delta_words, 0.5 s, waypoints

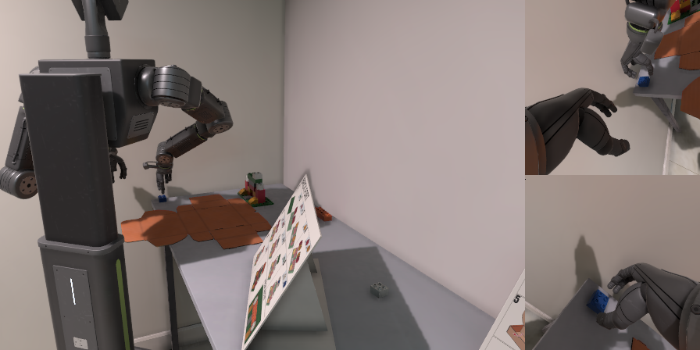R -426 515 1610, 0 100 0, -36 0 93, 42, tips 13 12 104, 20 66 105, 6 66 105, -8 34 55, -18 33 49. L -571 437 1514, 0 100 0, -28 0 -96, 49, tips 13 -8 104, 20 -70 106, 5 -70 105, -8 -34 55, -18 -33 50. Base. Camera 570, 0 27 96, 100 0 0

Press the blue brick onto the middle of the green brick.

R left 5 down 35 away 10 ccw 1 close 16t500508500i500491500m500492500r500500500l500500499 L right 0 open 1t500500500i499500500m500500500l500500500 B500500500
